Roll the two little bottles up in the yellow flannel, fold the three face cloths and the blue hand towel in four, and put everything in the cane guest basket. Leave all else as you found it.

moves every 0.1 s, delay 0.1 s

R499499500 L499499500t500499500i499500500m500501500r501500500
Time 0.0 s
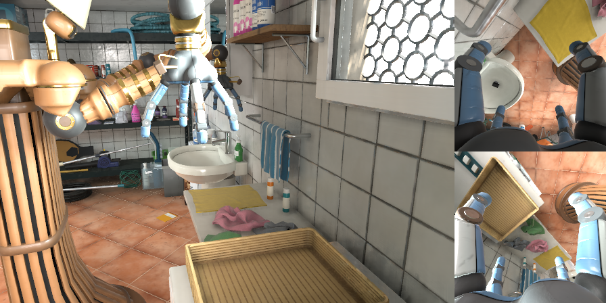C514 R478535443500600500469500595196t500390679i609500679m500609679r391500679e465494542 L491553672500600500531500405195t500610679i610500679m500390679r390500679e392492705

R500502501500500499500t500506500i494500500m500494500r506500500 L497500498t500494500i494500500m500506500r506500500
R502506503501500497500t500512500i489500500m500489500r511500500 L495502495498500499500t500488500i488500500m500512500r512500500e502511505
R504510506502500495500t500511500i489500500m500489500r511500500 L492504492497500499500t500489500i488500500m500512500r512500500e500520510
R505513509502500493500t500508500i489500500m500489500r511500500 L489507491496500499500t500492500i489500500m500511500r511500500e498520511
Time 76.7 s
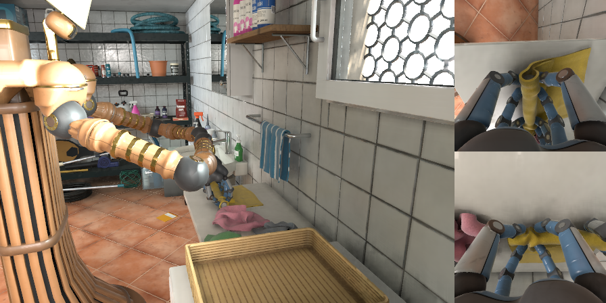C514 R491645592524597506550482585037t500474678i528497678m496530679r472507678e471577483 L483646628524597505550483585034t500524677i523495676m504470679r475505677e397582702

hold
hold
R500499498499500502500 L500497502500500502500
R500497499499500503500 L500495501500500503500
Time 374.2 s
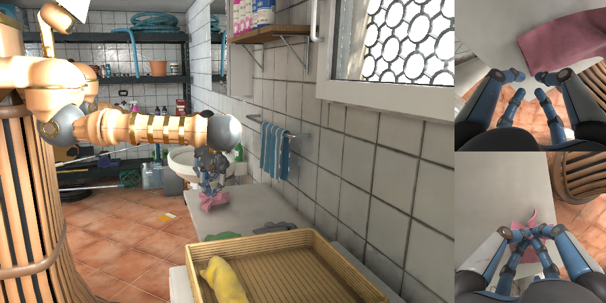C514 R483630574487599501434491574006t500488678i518500678m500513678r482501677e495545470 L476628622500600500536500407036t500528679i528500679m500472679r473500678e393572683

R502507498501500515500
R502509497501500511500
R503509498501500506500e499510502
R504509498
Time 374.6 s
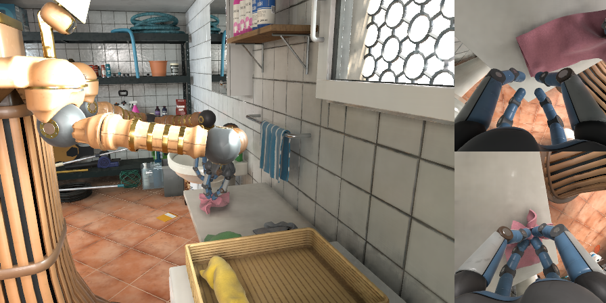C514 R484634574471596502436479574006t500489678i517500678m500513678r483501677e494552469 L477628622500600500536500407036t500528679i528500679m500472679r473500678e393572683

R504510497
R504511497500500499500
R504512497500500498500
R504511497500500496500
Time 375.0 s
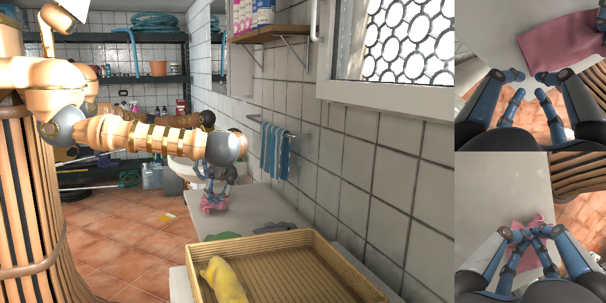C514 R486639573472596502436480574006t500489678i517500678m500513678r483501677e494555469 L476628622500600500536500407036t500528679i528500679m500472679r473500678e393572683

R503510497500500494500
R501509498499500490500
R500509498499500486500e502488505
R499507499500500486500e502488505
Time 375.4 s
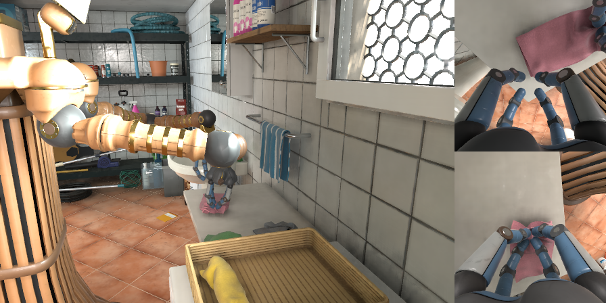C514 R487643572483598501434488574006t500488678i517500678m500513678r483501677e494555469 L477628622500600500536500407036t500528679i528500679m500472679r473500678e393572683

R499506498500500488500e501493504
R499504498500500491500
R499502499500500494500
R499501499
